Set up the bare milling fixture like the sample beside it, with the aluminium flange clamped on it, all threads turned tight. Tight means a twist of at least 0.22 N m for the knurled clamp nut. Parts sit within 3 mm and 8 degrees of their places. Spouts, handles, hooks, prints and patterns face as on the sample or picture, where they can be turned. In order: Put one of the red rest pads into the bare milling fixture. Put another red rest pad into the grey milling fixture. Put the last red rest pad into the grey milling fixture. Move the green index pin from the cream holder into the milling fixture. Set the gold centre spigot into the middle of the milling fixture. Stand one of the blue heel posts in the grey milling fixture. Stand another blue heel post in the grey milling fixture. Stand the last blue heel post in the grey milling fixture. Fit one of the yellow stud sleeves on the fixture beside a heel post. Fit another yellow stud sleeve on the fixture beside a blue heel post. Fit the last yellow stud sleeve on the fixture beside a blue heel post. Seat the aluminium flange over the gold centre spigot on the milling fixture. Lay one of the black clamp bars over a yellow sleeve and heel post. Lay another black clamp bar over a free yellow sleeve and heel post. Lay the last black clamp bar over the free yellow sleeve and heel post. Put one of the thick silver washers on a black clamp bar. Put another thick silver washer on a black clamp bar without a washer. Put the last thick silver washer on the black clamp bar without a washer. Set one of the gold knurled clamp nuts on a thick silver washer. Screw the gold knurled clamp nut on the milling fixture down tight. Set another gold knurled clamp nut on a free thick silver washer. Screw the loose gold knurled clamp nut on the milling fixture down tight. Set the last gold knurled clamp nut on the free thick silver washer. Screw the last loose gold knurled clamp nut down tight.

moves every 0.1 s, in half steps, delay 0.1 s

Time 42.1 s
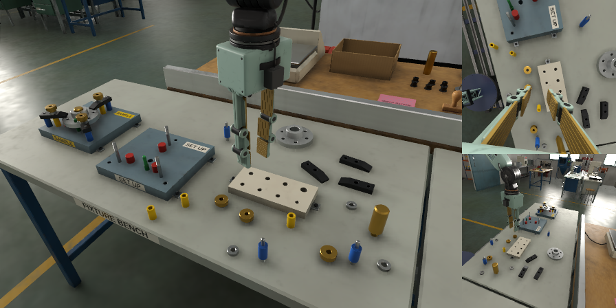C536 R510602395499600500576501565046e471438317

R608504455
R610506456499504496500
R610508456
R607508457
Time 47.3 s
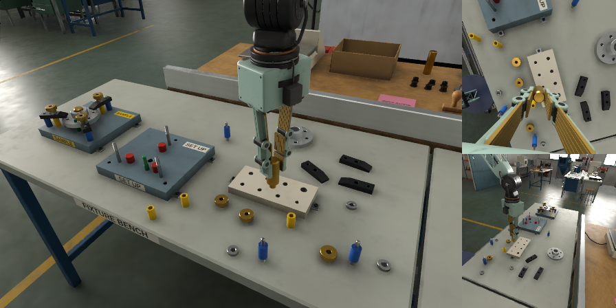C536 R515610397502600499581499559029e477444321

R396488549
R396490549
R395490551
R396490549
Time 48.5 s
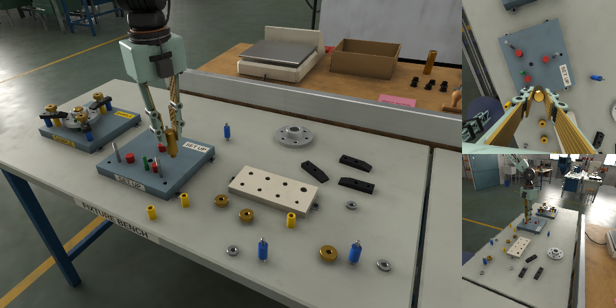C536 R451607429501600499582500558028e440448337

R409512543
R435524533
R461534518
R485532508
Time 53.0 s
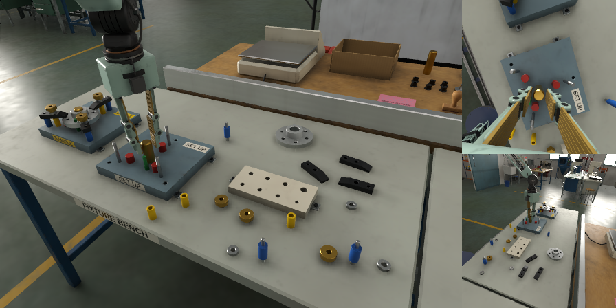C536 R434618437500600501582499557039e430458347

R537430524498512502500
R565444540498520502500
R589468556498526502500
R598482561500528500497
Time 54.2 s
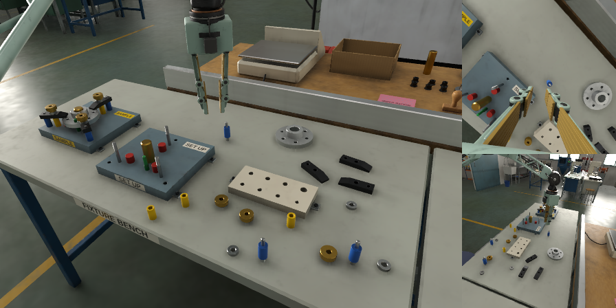C536 R483608467499600498599502512036e457483359

R535544523505512497500
R513534510
R504520503
R500510500
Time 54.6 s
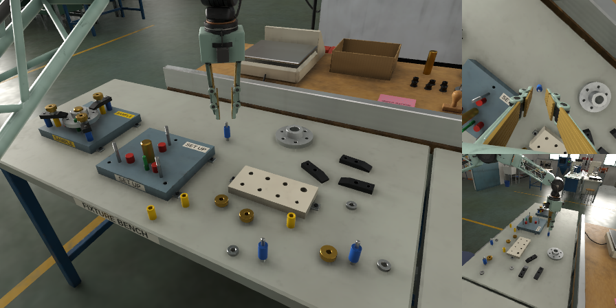C536 R489615471499600499600501505036e462494364

R500504500
hold
hold
hold
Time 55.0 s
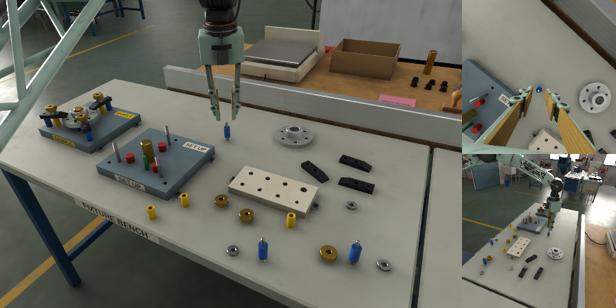C536 R489616471500600500600500505036e461493363

R500510500
R502522500
R502542500
R500552500
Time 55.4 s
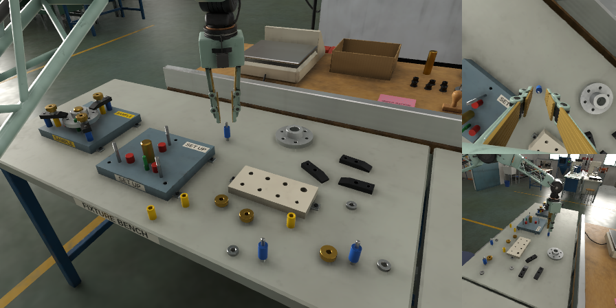C536 R490619472500600500600500505036e461494364

R500554500
R500546500
R500534500
R500522500
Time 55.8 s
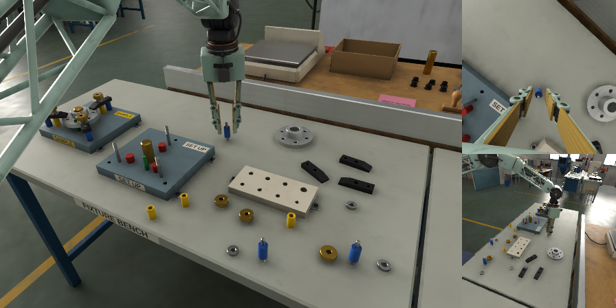C536 R490630471500600500600500505036e462499366

R500508500
hold
hold
R500500500500500500473
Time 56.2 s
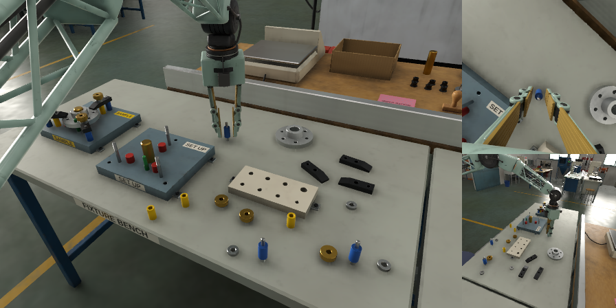C536 R490631471500600500600500505036e462500366

hold
hold
hold
hold
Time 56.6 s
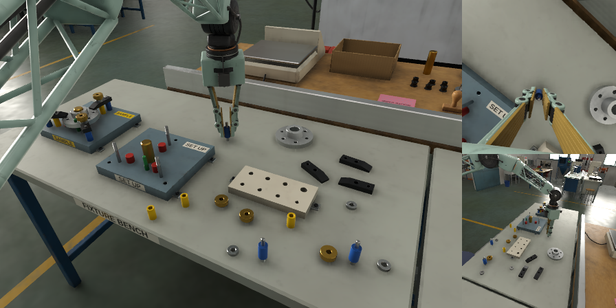C536 R490632471500600500600500505019e462500366

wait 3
R500486500500502500500
R494472499
R472450496500508500500
R449442490498514498500
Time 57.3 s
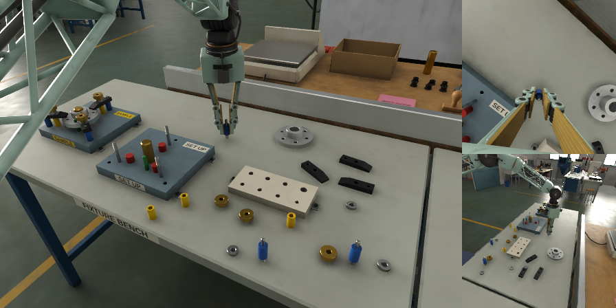C536 R489628471500600500600500504018e462499366

R425444485498518498500
R409454485498520500500
R404468482498522502500
R400476481498524502500
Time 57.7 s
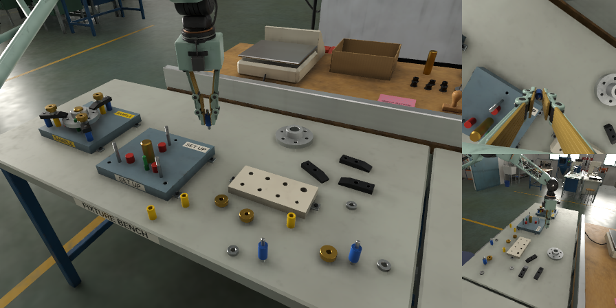C536 R473618469501600501600499490018e453487362

R402488481498522502500
R408500482498522502500
R425518487498518502500
R449528490498512502500
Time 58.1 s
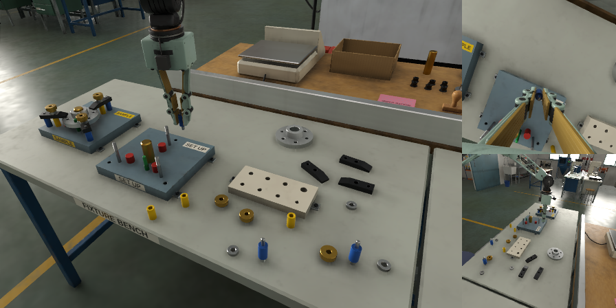C536 R454616465501600500597499474018e441479360

R474532496500506502500
R492524497
R500512498
R500506500500500502500
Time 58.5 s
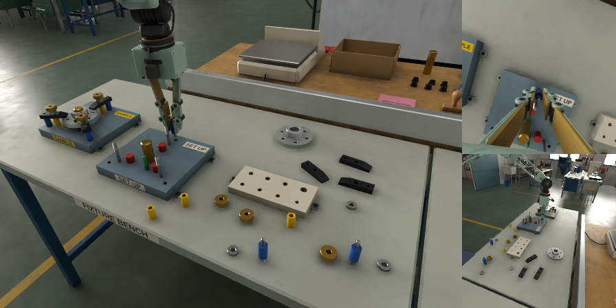C536 R449622464501600500595499470018e438480361

hold
hold
hold
hold
R502504498
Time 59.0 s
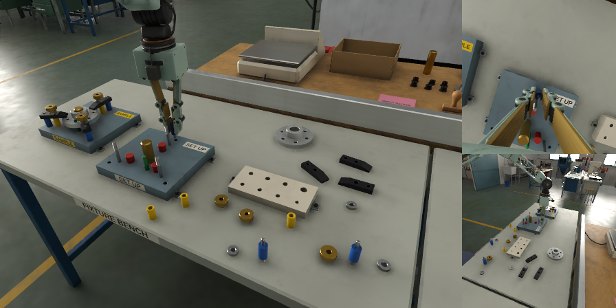C536 R449622464500600500595500470018e438481361

R502510498
R500516498
R500520500
R500520500502500500500
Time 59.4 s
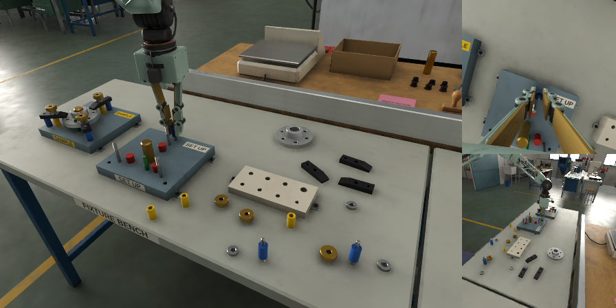C536 R449625464500600499595500470018e438482362

R500524500
R500522500
R500518500
R500512500
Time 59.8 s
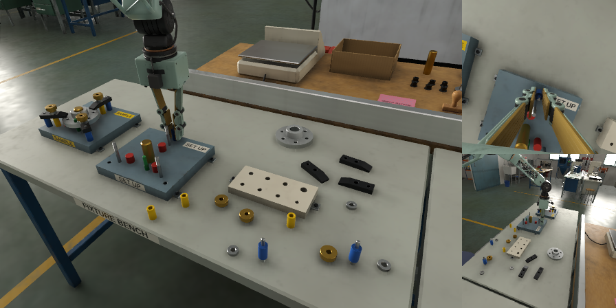C536 R449628464500600500595500470018e438483363

hold
hold
R500504500
R500500500500500500510
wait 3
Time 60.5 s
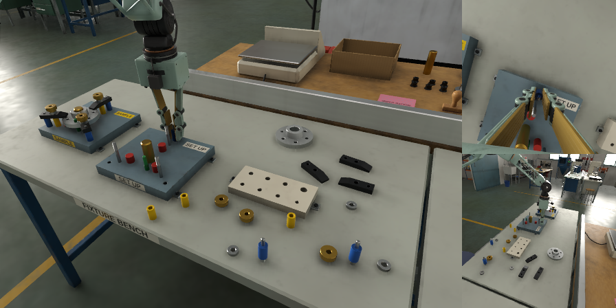C536 R449628464500600500595500470023e438483363

R500496500
R500484500
R500466500
R500438500
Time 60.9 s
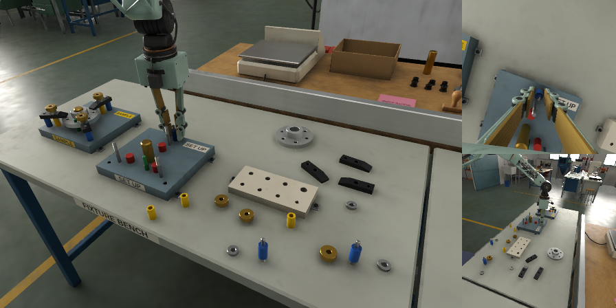C536 R449627464500600500595500470029e438483362

R502420500
R505420491
R513436480
R527452451498498500500
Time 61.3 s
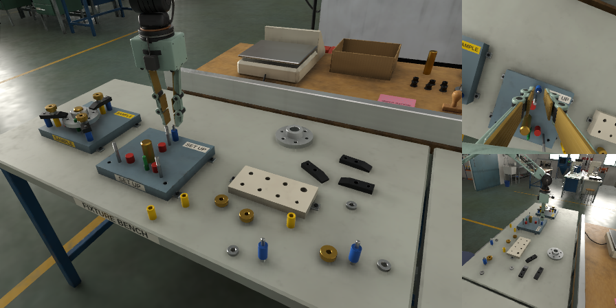C536 R449613463500600501595500470029e438475358

R541462427
R552472407498496500500
R555478403
R557486399496496501500
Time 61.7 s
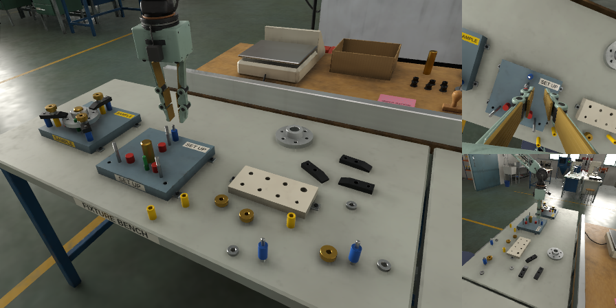C536 R456605450500600502596500472029e442461348

R555490399496496501500
R557496399496496499500
R557496399496496499507
R557498399
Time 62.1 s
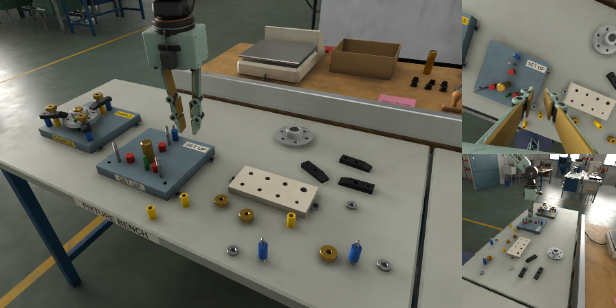C536 R468603430500600502597501474029e448448335

R557502399496498499500
R555504399496496499500
R557506401
R557506399494496499500
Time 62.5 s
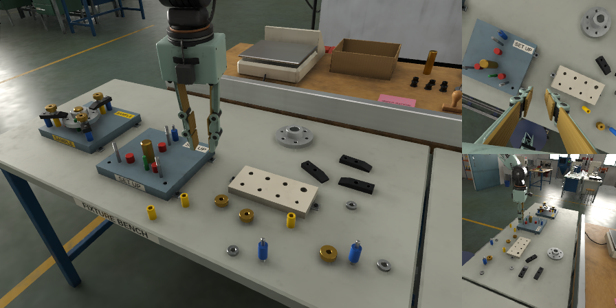C536 R479603409500600502597501477036e455438324

R557508399496496499500
R557510399496496497500
R557512401496496497500
R557516401
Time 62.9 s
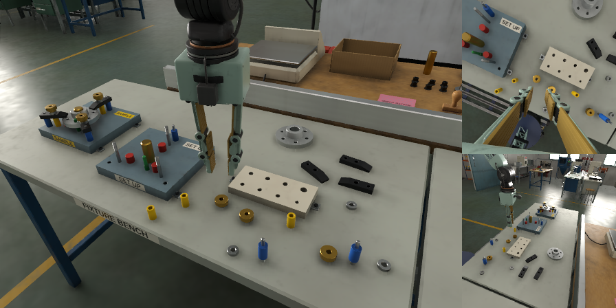C536 R491604388500600502598501479036e461432313

R557518401496496499500
R555522403496496499500
R552524407496496499500
R546528422
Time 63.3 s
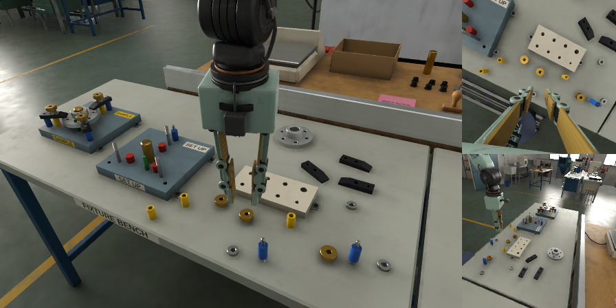C536 R502608368499600502598501482036e469428305

R537532439496498497500
R521532465
R508526487
R500516500
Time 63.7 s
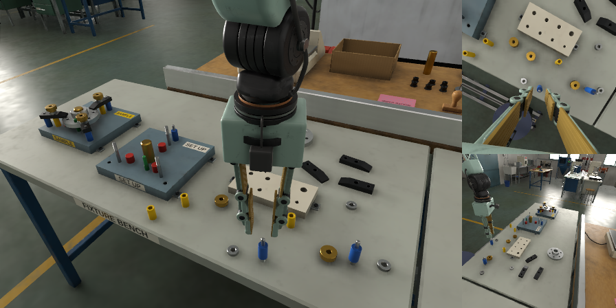C536 R509614355499600501599501483036e476429301

R500510502
hold
hold
hold
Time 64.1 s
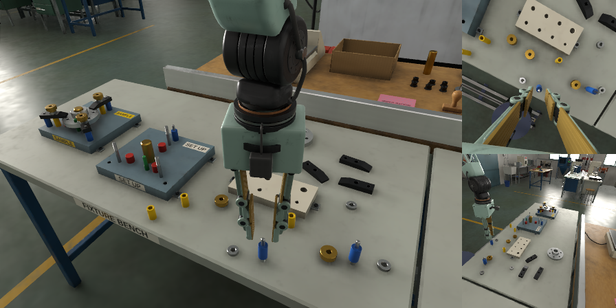C536 R509616354500600500599500483036e477430303

hold
R500510500
R500522500
R500540500
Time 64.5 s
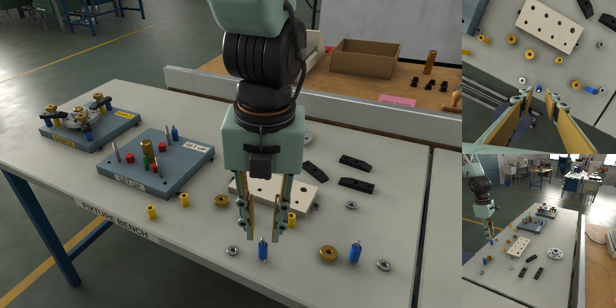C536 R509617354500600500599500483036e477431304

R500550500
R500554500
R502548500
R500532500
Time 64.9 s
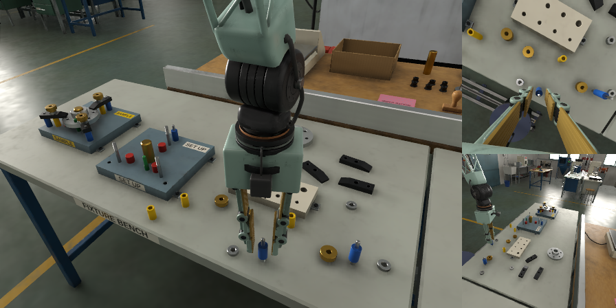C536 R509627355500600500599500483036e481436310

R500520502
R500508500
R500504500
hold
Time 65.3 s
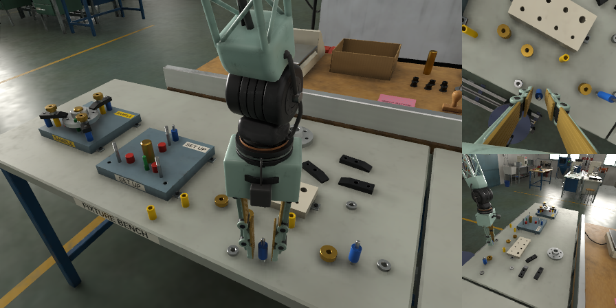C536 R509631355500600500599500483036e483440313

R500500500500500500473
hold
hold
hold
hold
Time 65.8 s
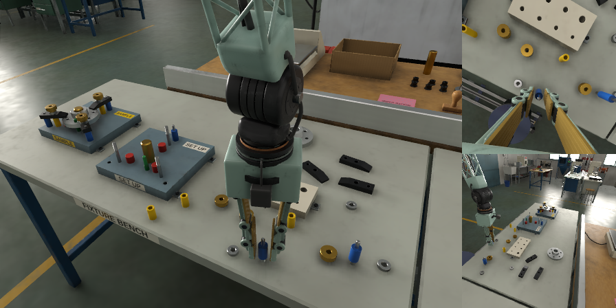C536 R509631355500600500599500483023e483440313

hold
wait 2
R498486502
R493470507500498500500
R472456524500494500500
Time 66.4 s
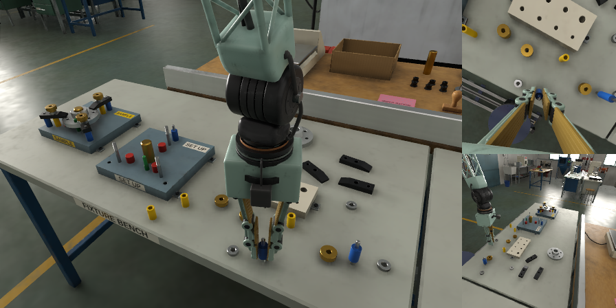C536 R509631355500600500599500483018e482439312

R451454547500488500500
R432460563498486500500
R423466572500486502500
R420474575502484502500
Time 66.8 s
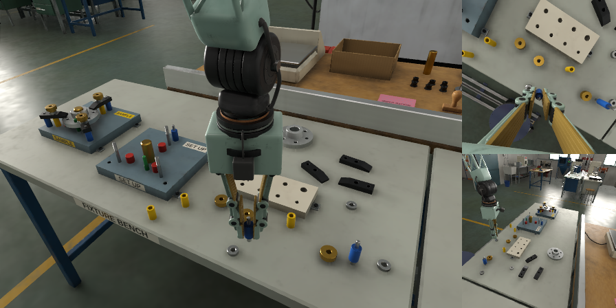C536 R501622363501600499599499490018e473435312

R418476575501484504500
R420482575502484502500
R418484575504484503500
R418488575504484503500
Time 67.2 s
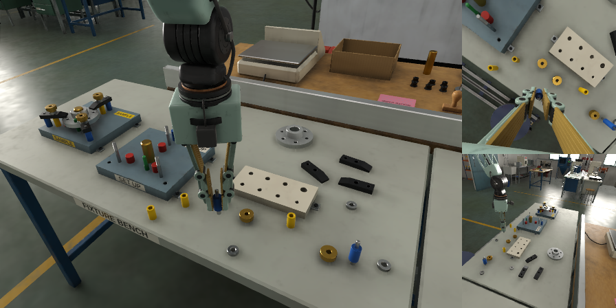C536 R485617378501600499600499501018e460435317

R418490575503484505500
R418496577501484504500
R418498577502484502500
R420504575504484503500
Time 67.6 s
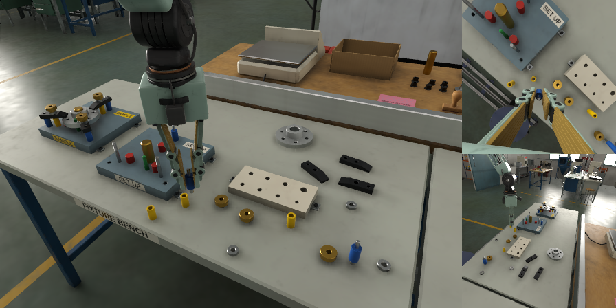C536 R468615394501600499599500512018e450437324

R425508572504484503500
R436520561504488503500
R451526545504490503500
R472528524504494503500
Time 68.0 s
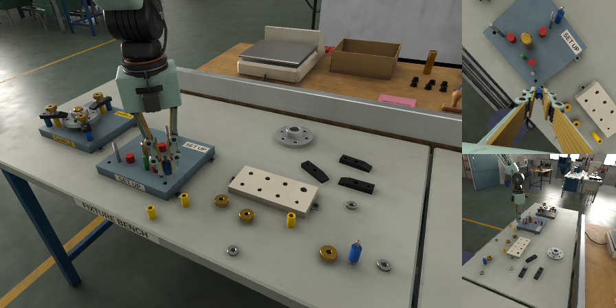C536 R453616408501600498597499523018e441443332

R491524509
R502516502
R502508498
hold
